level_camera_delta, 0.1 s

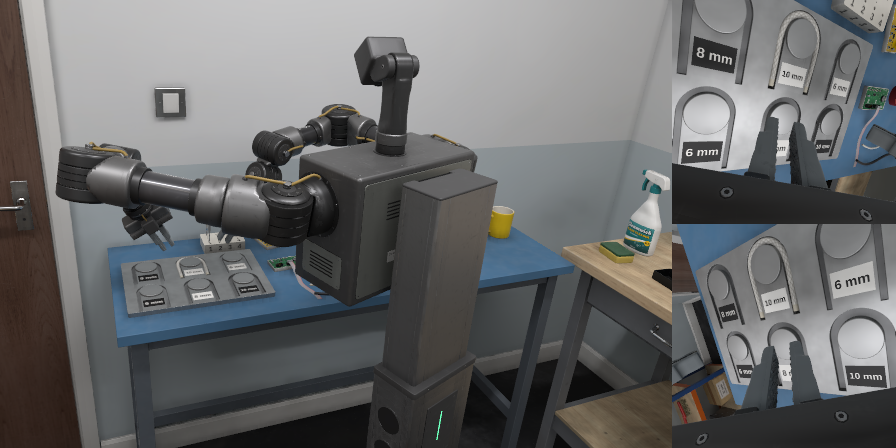R -261 671 1432, -50 87 1, 82 47 33, 13. L -404 672 1372, 35 87 35, 82 -47 33, 13. Base. Camera 810, 3 39 92, 100 -6 0

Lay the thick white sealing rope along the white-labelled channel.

done
